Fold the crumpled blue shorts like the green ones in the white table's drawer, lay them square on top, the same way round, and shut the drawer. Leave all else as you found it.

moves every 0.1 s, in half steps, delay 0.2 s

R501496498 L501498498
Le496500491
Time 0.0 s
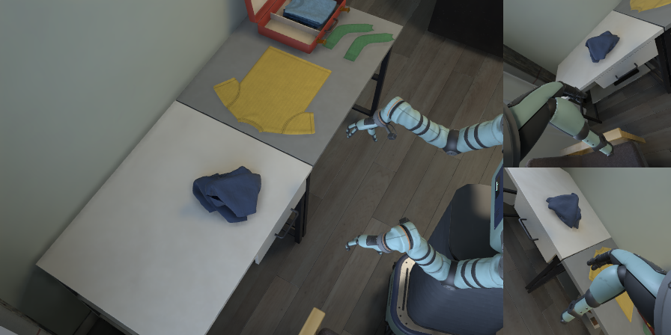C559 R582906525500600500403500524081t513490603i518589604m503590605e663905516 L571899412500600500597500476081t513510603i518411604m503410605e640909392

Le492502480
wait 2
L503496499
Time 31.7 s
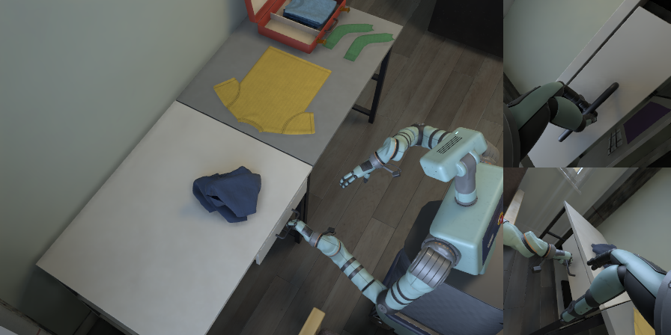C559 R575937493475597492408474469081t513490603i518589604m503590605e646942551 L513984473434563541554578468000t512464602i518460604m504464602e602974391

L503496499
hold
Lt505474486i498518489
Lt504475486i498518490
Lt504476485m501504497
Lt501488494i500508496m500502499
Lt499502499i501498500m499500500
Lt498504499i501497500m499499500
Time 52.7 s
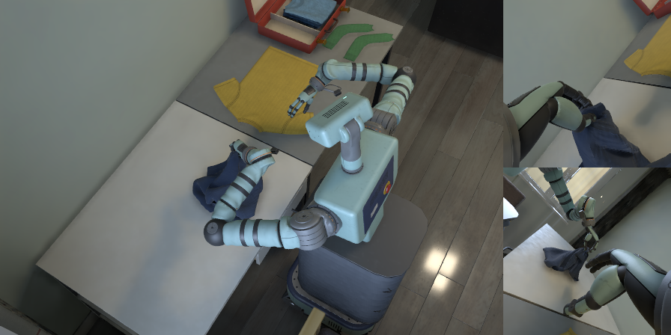C559 R524912560462586467434450444071t513498605i518581605m503581605e627892581 L466909514478594525564533431002t512464602i518450605m504449605e453892425

L493450478514520508500
L492450477514518508500
L493448476516518508500
L492446473518520509500
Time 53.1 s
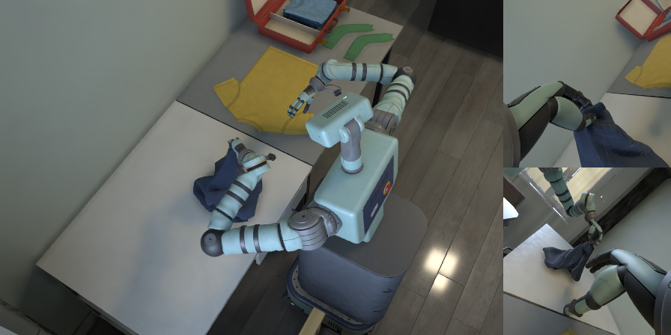C559 R524912560462586467434450444071t513498605i518581605m503581605e626892581 L465899510477590537550544426002t513464602i518449605m504450605e451887414

L491446470517520507500t504475486
L491444470517518507500
L490444472516518508500
L492444473516518508500
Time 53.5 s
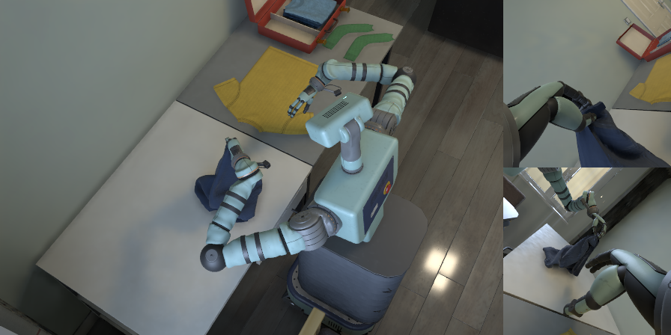C559 R524912560462586467434450444071t513498605i518581605m503581605e627892581 L463886504478582553535557426001t513463602i518449605m504450605e453882397

L492444473517520507500
L491442475517520507500e521468448
L493438476517518507500e520468454
L493438476518516505500e521470461
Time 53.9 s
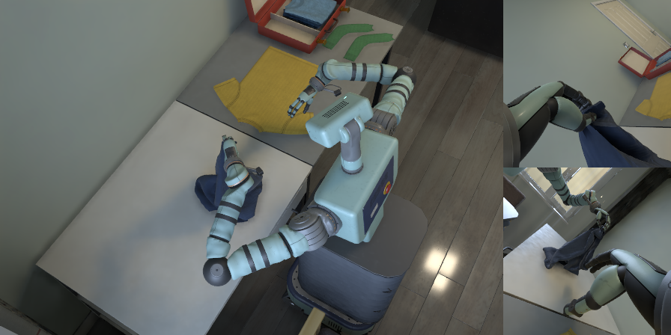C559 R524912560462586467434450444071t513498605i518581605m503581605e626892581 L461874499482574565521568429001t513463602i518449605m504450605e457875384

L494436477519514503500e521468466
L494434477520514501500e522462467
L493434478520514501500i498523489e521462473
Re497502501 L497436480519514503500e521456477
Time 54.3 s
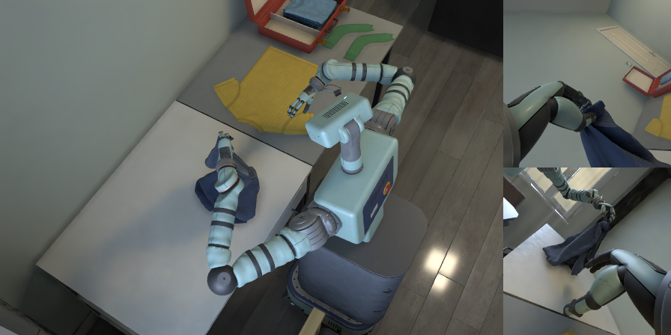C559 R524912560462587467434450444071t513498605i518581605m503581605e626892581 L459860495489564576511577437001t514463602i518449606m504450605e462867376

L498442483515512501500
L499448486513510500500
L498448487514508503500e495520502
L494442486514510503500e475566514
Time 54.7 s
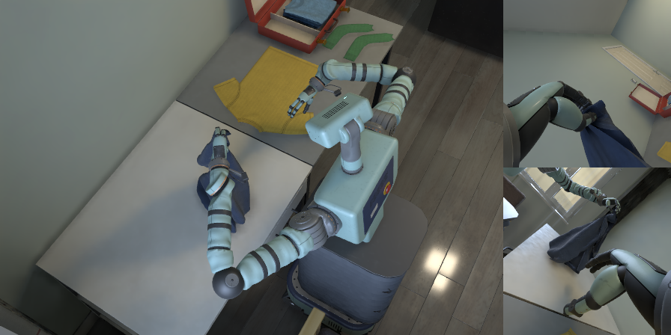C559 R524912560462587467434450444071t513498605i518581605m503581605e626892581 L458847492495554584505584446001t514463602i519449606m504450605e468856371

L492442480515512501500e474572520
L498446483515510501500e478552524
L499460488511508501500e482538520
L504476493506504501500
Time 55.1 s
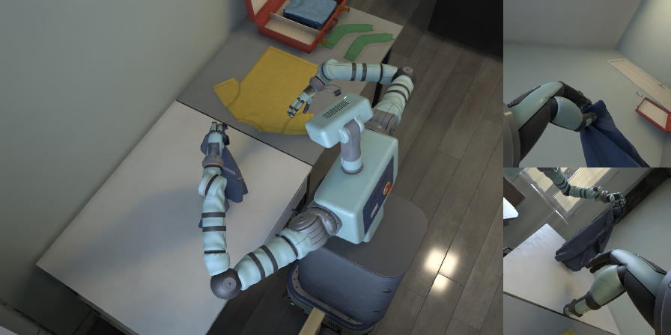C559 R524912560462587467434450444071t513498605i518581605m503581605e626892581 L457835489501545589500589455001t514463602i519449606m504450605e463869375

hold
hold
hold
hold
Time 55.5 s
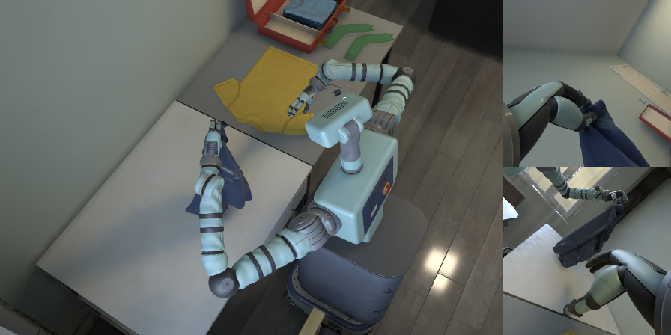C559 R524912560462587467434450444071t513498605i518581605m503581605e626892581 L457833488502543590499590457001t514463602i519449606m504450605e462870376

hold
hold
hold
hold
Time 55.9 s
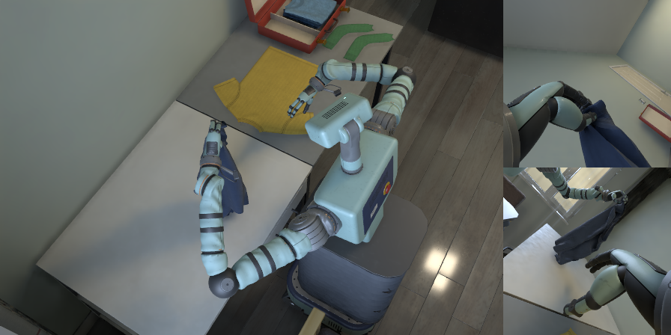C559 R524912560462587467434450444071t513498605i518581605m503581605e626892581 L457833488502543590499590457001t514463602i519449606m504450605e462870376

hold
hold
hold
hold
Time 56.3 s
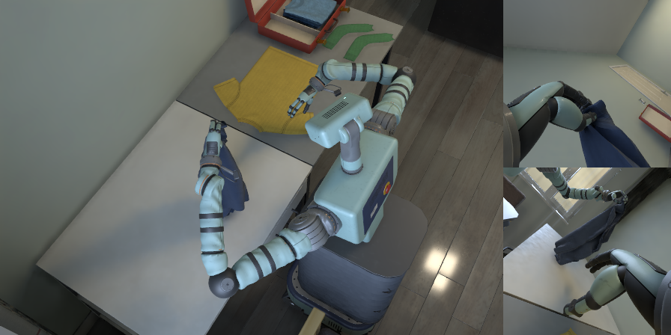C559 R524912560462587467434450444071t513498605i518581605m503581605e626892581 L457833488502543590499590457001t514463602i519449606m504450605e462870376

hold
hold
hold
hold
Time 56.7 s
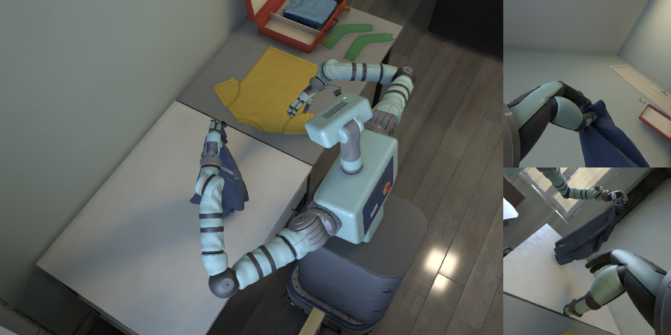C559 R524912560462587467434450444071t513498605i518581605m503581605e626892581 L457833488502543590499590457001t514463602i519449606m504450605e462870376

hold
hold
hold
hold
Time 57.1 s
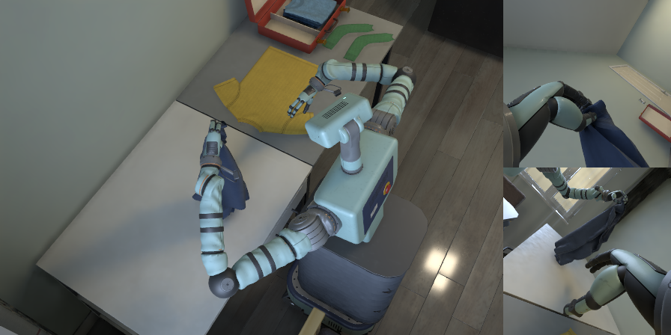C559 R524912560462587467434450444071t513498605i518581605m503581605e626892581 L457833488502543590499590457001t514463602i519449606m504450605e462870376

hold
hold
hold
hold
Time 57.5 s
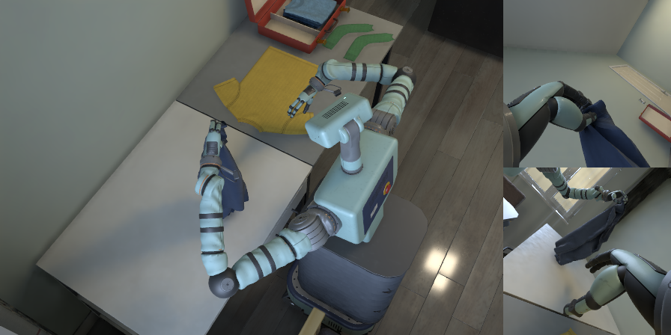C559 R524912560462587467434450444071t513498605i518581605m503581605e626892581 L457833488502543590499590457001t514463602i519449606m504450605e462870376

hold
hold
hold
hold
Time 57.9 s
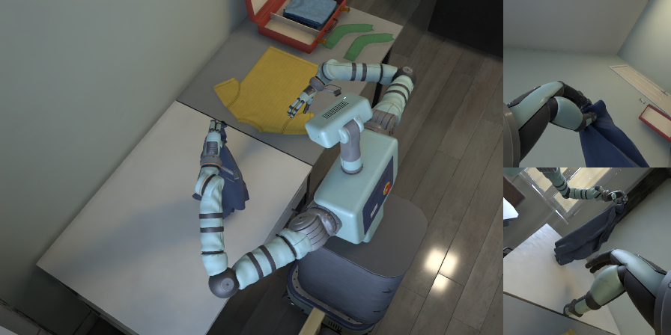C559 R524912560462587467434450444071t513498605i518581605m503581605e626892581 L457833488502543590499590457001t514463602i519449606m504450605e462870376

hold
hold
hold
hold
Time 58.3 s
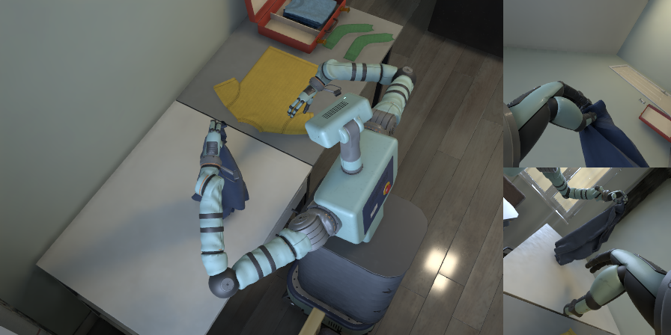C559 R524912560462587467434450444071t513498605i518581605m503581605e626892581 L457833488502543590499590457001t514463602i519449606m504450605e462870376

hold
hold
hold
hold
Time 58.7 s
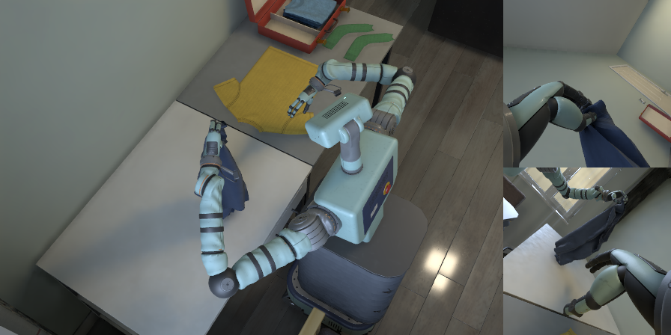C559 R524912560462587467434450444071t513498605i518581605m503581605e626892581 L457833488502543590499590457001t514463602i519449606m504450605e462870376

hold
hold
hold
hold
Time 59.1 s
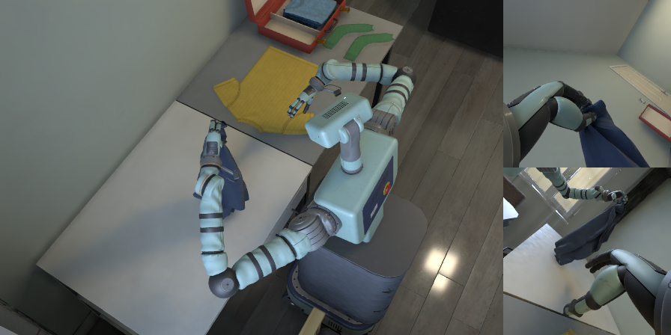C559 R524912560462587467434450444071t513498605i518581605m503581605e626892581 L457833488502543590499590457001t514463602i519449606m504450605e462870376

hold
hold
R494486494496504500500t500498500i500502500m500502500
R484474492490510497500
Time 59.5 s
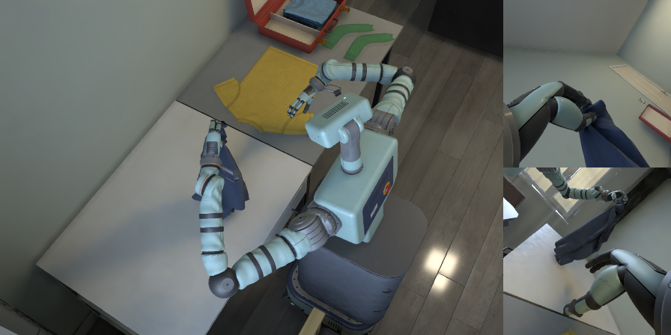C559 R524912560462587467434450444071t513498605i518581605m503581605e626892581 L457833488502543590499590457001t514463602i519449606m504450605e462870376

R473464488484516496500
R464458483480520496500
R458454480480522496500
R458454477480522496500
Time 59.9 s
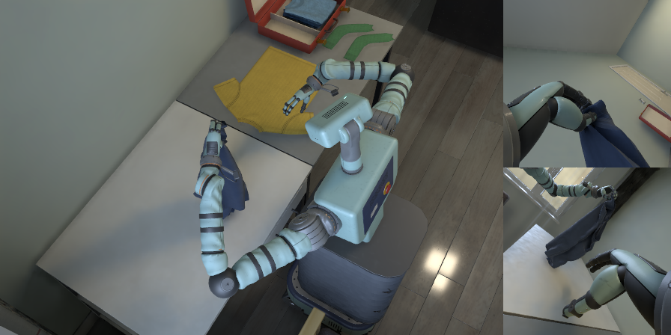C559 R518906557461584462427446457075t513496605i518583605m503583605e623888584 L457833488502543590499590457001t514463602i519449606m504450605e462870376

R459458476478522495500
R458460473478522495500
R456460472479522498500
R457464470479522498500
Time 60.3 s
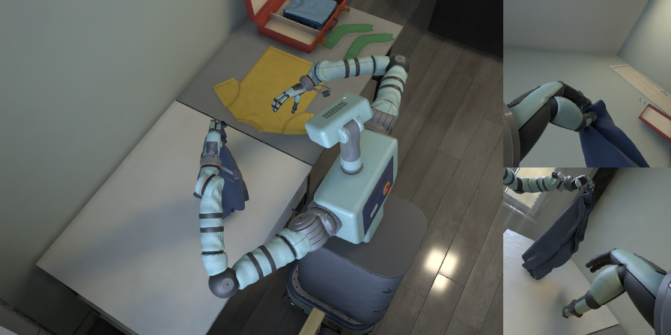C559 R508897552458579456419445479075t513496605i518583605m503583605e617878588 L457833488502543590499590457001t514463602i519449606m504450605e462870376

R466472475483518498500
R475478482488512498500
R481482485490510497500
R481484485492510498500 L503496499
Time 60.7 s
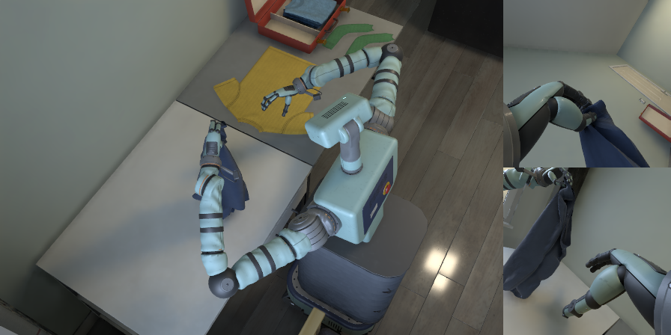C559 R500891547453574451416445497075t513496605i518583605m503583605e609866590 L457833488502543590499590457001t514463602i519449606m504450605e462870376

R476482476488510496500
R467478469484516496500
R457474470481522497500
R454472471477524497500
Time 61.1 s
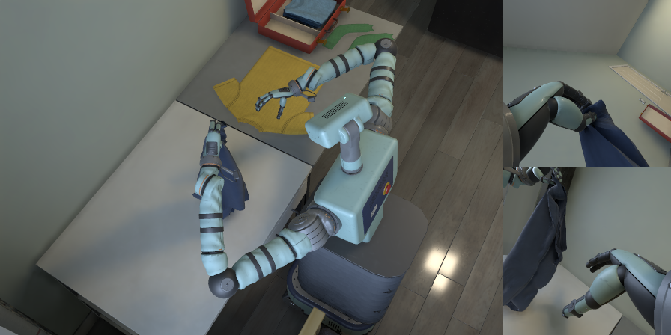C559 R493888542451571449415448509075t513496605i518583605m503583605e602867592 L457833488502543590499590457001t514463602i519449606m504450605e462870376

R453474466475524496500
R452478463478522495500
R450480458476520494500
R449482455474518493500
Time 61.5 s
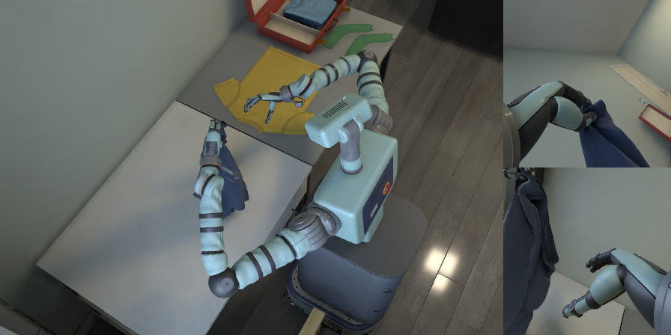C559 R482882535445564447417455532075t513496605i518583605m503583605e584883593 L457833488502543590499590457001t514463602i519449606m504450605e462870376

R447484454477518492500
R447486451477518492500
R452488454478516495500
R465490463482512495500
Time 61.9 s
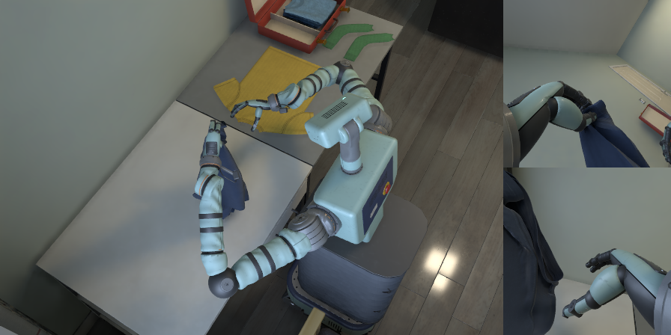C559 R470879524441557443420468551075t513496605i518583605m503583605e562890587 L457833488502543590499590457001t514463602i519449606m504450605e462870376

R479492475488508496500
R494496490
hold
R504498502
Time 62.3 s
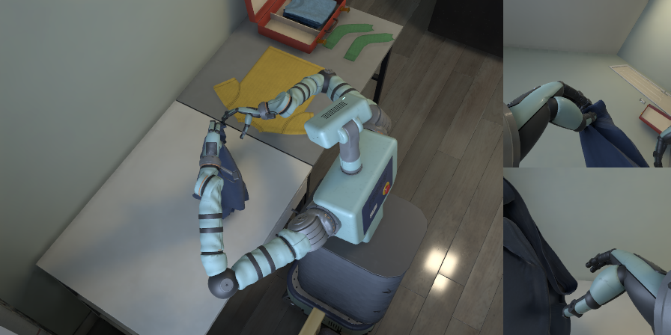C559 R464878519439553442423475558075t513496605i518583605m503583605e552892582 L456833488502543590499590457001t514463602i519449606m504450605e462870376

hold
hold
hold
hold
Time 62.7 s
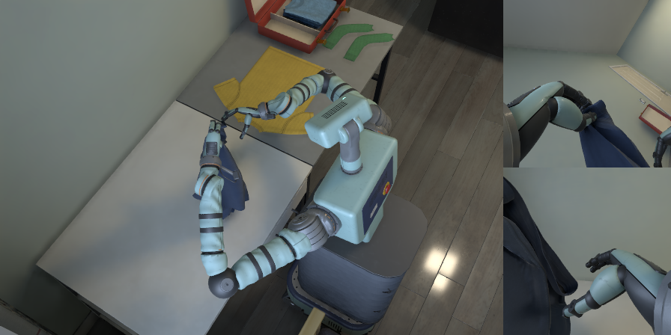C559 R464878519439553442423475558075t513496605i518583605m503583605e552892582 L457833488502543590499590457001t514463602i519449606m504450605e462870376

hold
hold
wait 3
R499500497t500501500i500498500m500499500
R493504492t500505500i500495500m500495500
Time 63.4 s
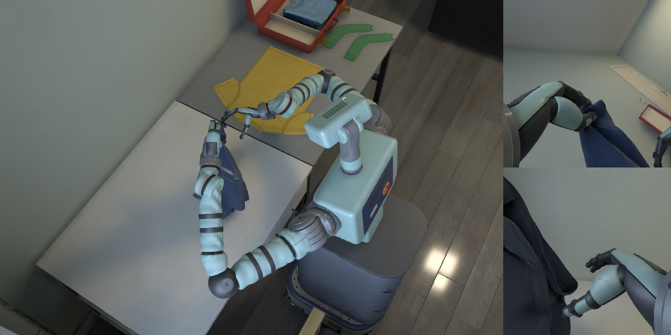C559 R464878519439553442423475558075t513496605i518583605m503583605e552892582 L457833488502543590499590457001t514463602i519449606m504450605e462870376

R489508487i500495500
R484510483t500504500i500495500m500495500
R483512482499500502500t500501500i500499500m500499500
R484512480t500508501i500494501m500497500
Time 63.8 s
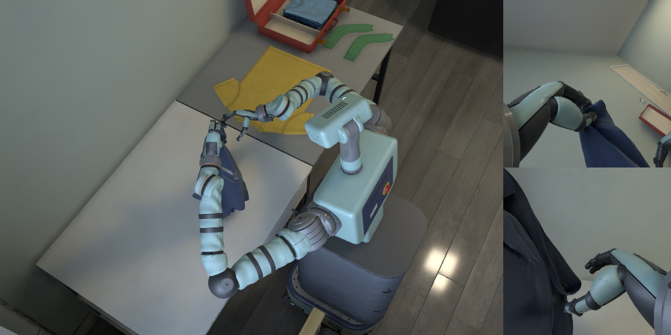C559 R460880516439553442423475558064t513500605i518577605m504578605e549894580 L457833488502543590499590457001t514463602i519449606m504450605e462870376

R484512483t500501500i500499500m500498500
R484512483t500504500i500497500
R488510484t500510500i500493500m500496500
R493506492t500499500i500500499m500499500
